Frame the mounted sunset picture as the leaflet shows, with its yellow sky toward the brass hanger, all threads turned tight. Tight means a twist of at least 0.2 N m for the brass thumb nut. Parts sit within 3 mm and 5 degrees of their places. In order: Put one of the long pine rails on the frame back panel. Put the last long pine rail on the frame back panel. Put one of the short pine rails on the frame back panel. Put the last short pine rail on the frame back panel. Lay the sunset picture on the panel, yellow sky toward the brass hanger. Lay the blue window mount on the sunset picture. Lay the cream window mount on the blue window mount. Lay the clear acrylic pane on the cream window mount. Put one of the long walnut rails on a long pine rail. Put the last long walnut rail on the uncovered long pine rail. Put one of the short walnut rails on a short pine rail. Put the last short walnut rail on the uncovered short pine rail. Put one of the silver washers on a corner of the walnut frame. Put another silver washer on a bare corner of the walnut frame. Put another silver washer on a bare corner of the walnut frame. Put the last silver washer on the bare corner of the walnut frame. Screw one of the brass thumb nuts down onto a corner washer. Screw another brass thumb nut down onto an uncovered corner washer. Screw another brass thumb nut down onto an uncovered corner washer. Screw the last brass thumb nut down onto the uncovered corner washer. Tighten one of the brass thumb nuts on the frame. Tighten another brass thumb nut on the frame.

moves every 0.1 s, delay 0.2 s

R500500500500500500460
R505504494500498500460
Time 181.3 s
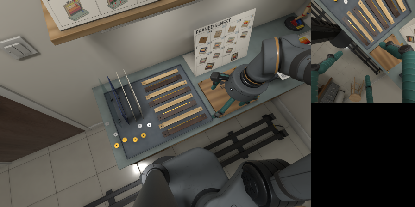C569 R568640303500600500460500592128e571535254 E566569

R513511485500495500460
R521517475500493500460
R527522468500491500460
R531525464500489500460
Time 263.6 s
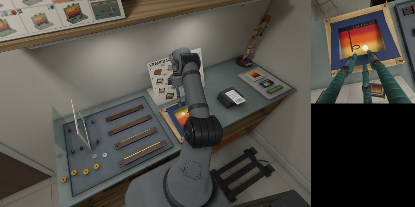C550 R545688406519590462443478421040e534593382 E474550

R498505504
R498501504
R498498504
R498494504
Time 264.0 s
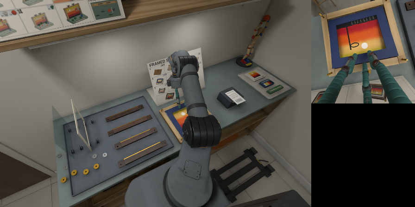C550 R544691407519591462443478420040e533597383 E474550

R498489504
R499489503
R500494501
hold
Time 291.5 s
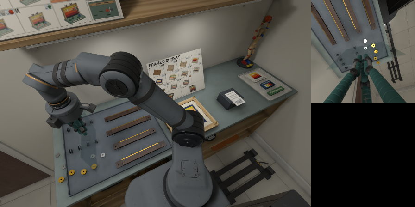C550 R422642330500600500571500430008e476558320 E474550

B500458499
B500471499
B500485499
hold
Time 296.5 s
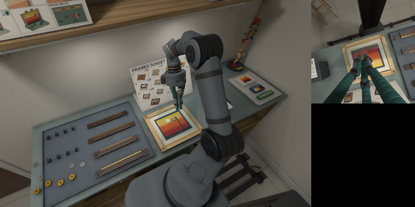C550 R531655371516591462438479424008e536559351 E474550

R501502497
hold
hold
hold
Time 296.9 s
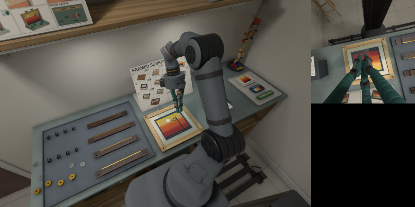C550 R531655369519591462443479421008e535558349 E474550

hold
hold
hold
R500502499500500500532
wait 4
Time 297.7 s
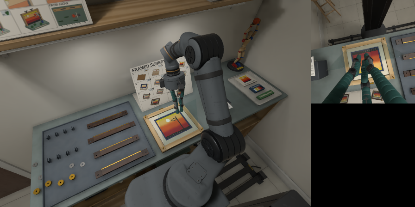C550 R531656368519591462443479420017e535558349 E474550

hold
hold
hold
R497502505
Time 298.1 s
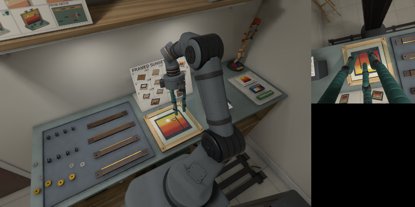C550 R531656368519591462443479421040e535558349 E474550

R491506515
R486511523
R485517526
R486521526
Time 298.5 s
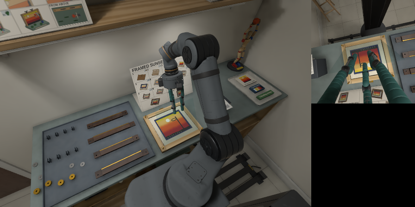C550 R529657373519591462443479421040e534560352 E474550

R488524525
R489526523
R490529521
R491529518e492529516
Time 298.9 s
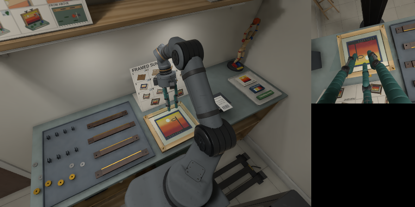C550 R523667384519590461443478421040e527570363 E474550

R493527514e494525512
R495525510
R496522508
R497519506
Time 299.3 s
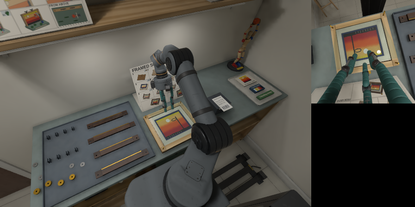C550 R519679390519590461443478421040e523582371 E474550

R499517504
R499515502
R499514502
R498510503
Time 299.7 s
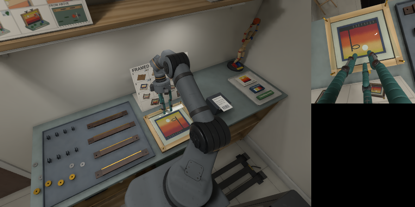C550 R518688393519590462443478421040e521589374 E474550

R498504504
R498500504
R498498504
R498495504
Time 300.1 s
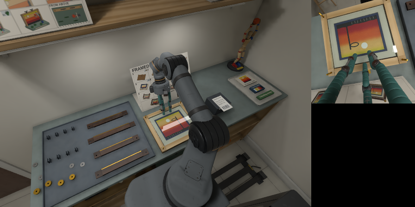C550 R518691394519591462443479421040e520592375 E474550

R498489504
R499488503
hold
hold
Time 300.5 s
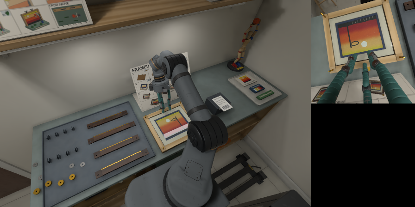C550 R517688396519591462443479421040e519591376 E474550

hold
hold
hold
hold
hold
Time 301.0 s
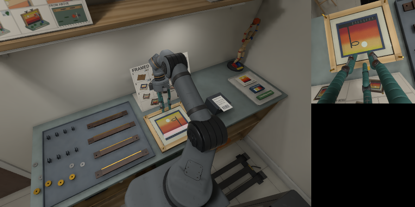C550 R517687396519591462443479421040e519590376 E474550

R494492492502500501518
R488486483504500502500
R480488470505500503500
R473496460505501503500e496479467
R469500456505501503500e494483463
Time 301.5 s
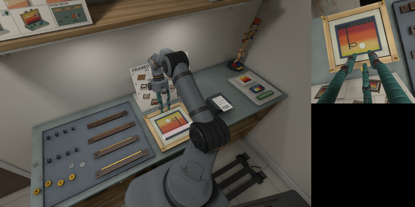C550 R514684392518592465444481420046e519585371 E474550

R469500456505500503500
R469499456505500503500
R469499456505501503500
R469500455504501504500
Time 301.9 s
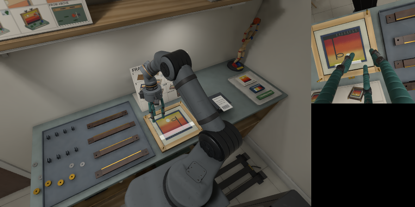C550 R501683375514596474444486418058e517576356 E474550

R469500455504500504500
R469500456505500503500
R469500456505500503500e489492464
R469500456505500503500e489494464
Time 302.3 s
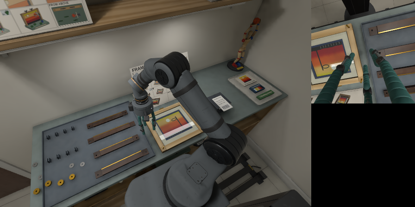C550 R487683355509598482444490418058e511569340 E474550

R469499456505500504500
R469500456505501504500e484493470
R469501456504501503500e479491475
R470503458504500503500e475493478
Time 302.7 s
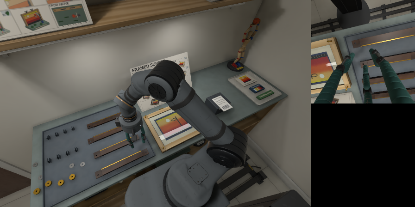C550 R474683336505599491444495417058e505566324 E474550

R472508461505500503500e475497477
R481515473e477505485
R491520486501500501500e480510494
R497514496e489507499
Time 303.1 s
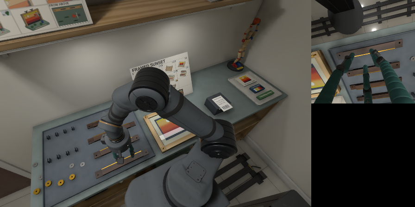C550 R461685318501600499444500417058e495564313 E474550

Re496501501
hold
hold
hold
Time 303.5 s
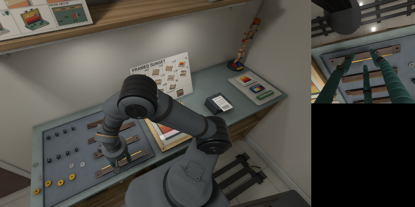C550 R458690314500600500444500417058e489566312 E474550

hold
hold
R499510501
R499519501
R499520501
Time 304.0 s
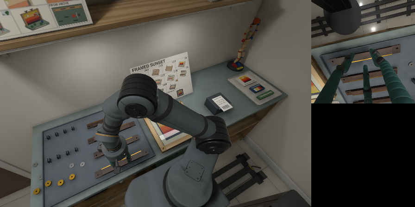C550 R458690314500600500444500417058e489566312 E474550

R500516501
R500510500
hold
hold
